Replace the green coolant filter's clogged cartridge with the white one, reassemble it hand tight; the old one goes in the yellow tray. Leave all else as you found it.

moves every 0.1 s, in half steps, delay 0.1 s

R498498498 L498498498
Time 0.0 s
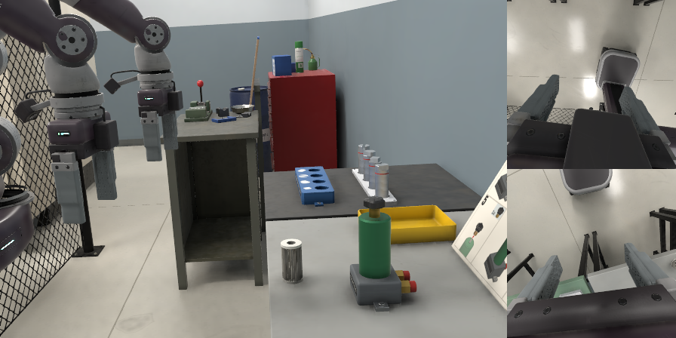C515 R439563432499600500517501599094e383472409 L452561516501600499484500401094e394471498

R498494500 L498494498
R498484500e500484500 L498484500e500484500
R498470498e500468500 L498468500e500468500
R496456498e500458500 L496456498e500458500
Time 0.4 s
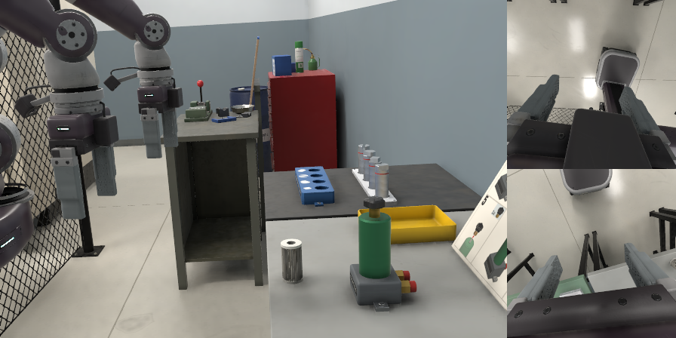C515 R439560432499600500517501599094e383470409 L452559516501600499484500401094e393470498

R496446498e496456498 L496446498e496456498
R498448500e496456500 L498446498e496454500
R498452500e498456500 L498452498e500456500
R498454500e498456500 L498454500e500456500
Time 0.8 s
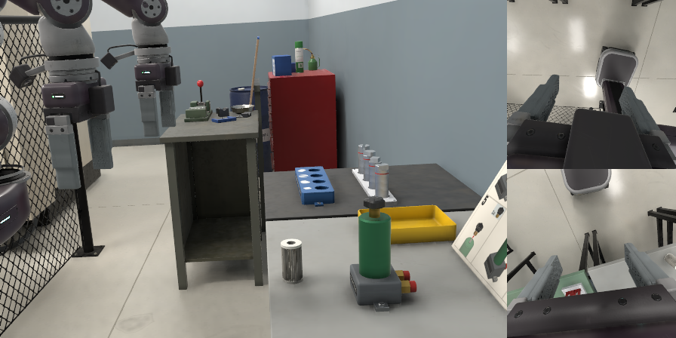C515 R439549432499600500517500599094e383461408 L452548516501600499484500401094e393460498

R498454498e500456500 L498454500e500454500
R498456498e500456500 L498456498e500456500
R498456498e500456500 L498454498e500456500
R498454498e500456500 L498454498e500456500
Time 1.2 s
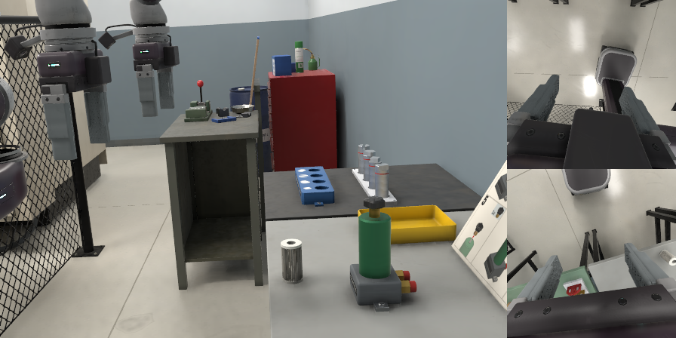C515 R439540432499600500517501599094e383451408 L452539516501600499484500401094e393451498

R498460500e502456500 L498460500e502458500
R498472500e504462502 L498470500e504462502
R498486498
hold
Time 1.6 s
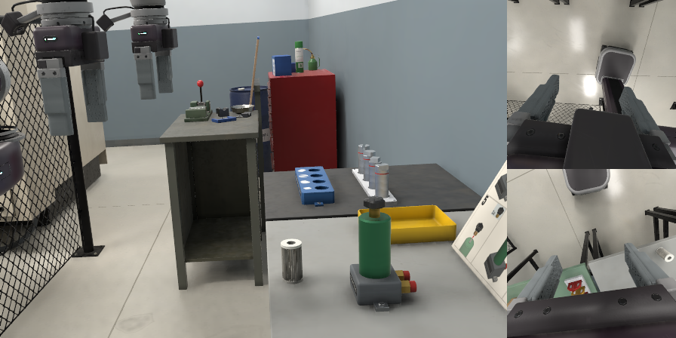C515 R439533432499600500517501599094e383442409 L452531516501600499484500401094e394442498

L496498498
hold
R496498500
hold
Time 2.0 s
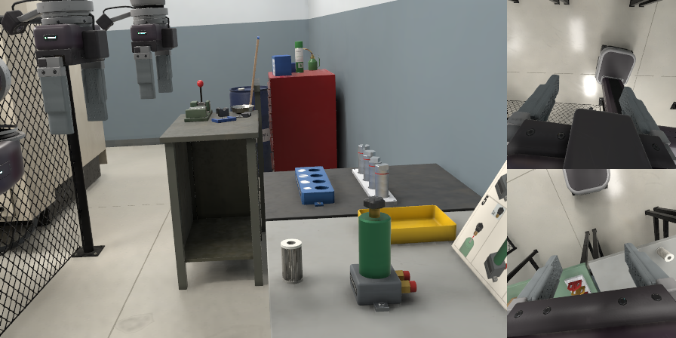C515 R439533431499600500517501599094e383442409 L452531516500600499484500401094e394441498

B504502501
B511506503
B520510505
B529514506
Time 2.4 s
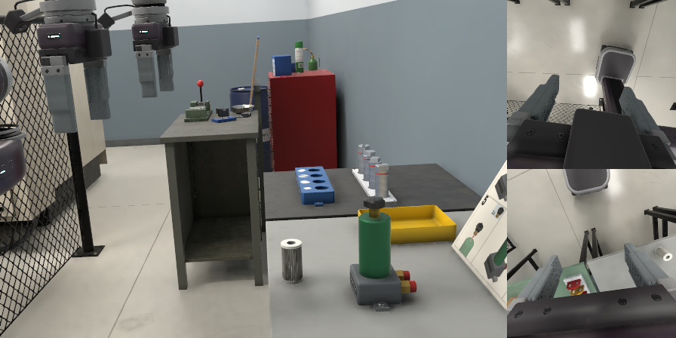C515 R441532433500600500516500599094e386442410 L453531517501600500484500401094e396441499

B537518508
B544522510
B549525512
B554528513
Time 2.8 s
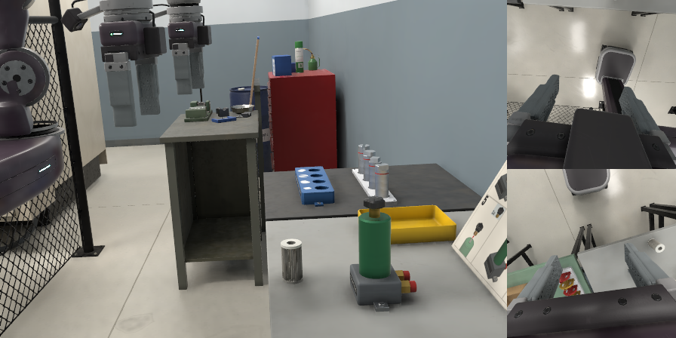C515 R460533441499600500514500599094e403442415 L471531525501600500487500401094e410441505

B557529513
L500498500 B561531514
B561531514
B562531514
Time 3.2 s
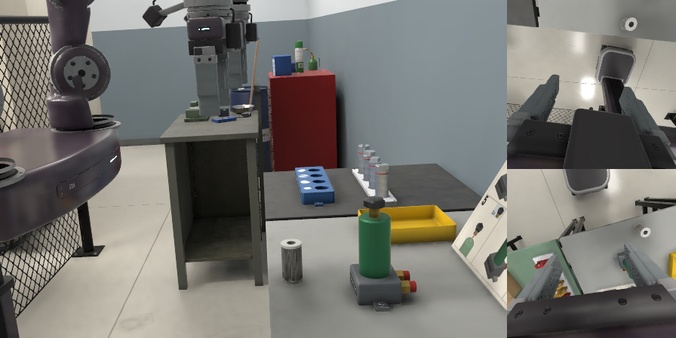C515 R488533454499600500509501600094e430442426 L494531539501600500491500400094e434441515

B560530514
B558529514
B553527513
B548525511
